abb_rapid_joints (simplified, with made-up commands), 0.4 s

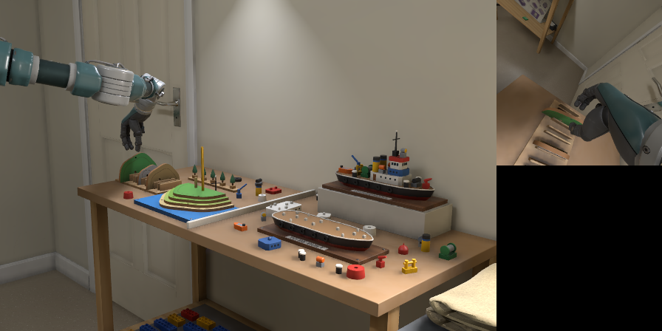R joints 75 31 -82 64 106 -61 -57, 642 -69 920, 3 -2 -100, 17 99 -2, 34, tips 15 22 124, 23 71 125, 7 71 126, -10 40 66, -21 40 59. Torso joints 728. Base. Camera -660 -1551 1279, 77 60 -21, 61 -79 0
MoveAbsJ [74.9,31.2,-81.7,64.4,106.4,-60.6,-56.9], v10, fine, tool0;
g_MoveTo 33.9;
Set_thumb [15.1,22.3,124.4];
Set_index [23.3,71.0,125.4];
Set_middle [6.6,71.3,125.6];
Set_ring [-10.0,39.9,65.9];
Set_little [-21.2,39.6,59.4];
Set_torso [727.7];
Set_base [0.0,0.0,0.0];

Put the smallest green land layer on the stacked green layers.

MoveAbsJ [75.0,30.9,-83.0,63.7,107.7,-59.4,-57.8], v20, fine, tool0;
g_MoveTo 27.0;
Set_thumb [15.1,27.3,124.4];
Set_index [23.4,66.0,125.4];
Set_middle [6.6,65.4,125.6];
Set_ring [-10.1,39.9,65.9];
Set_little [-20.9,39.6,59.5];
Set_base [-0.1,0.0,0.0];
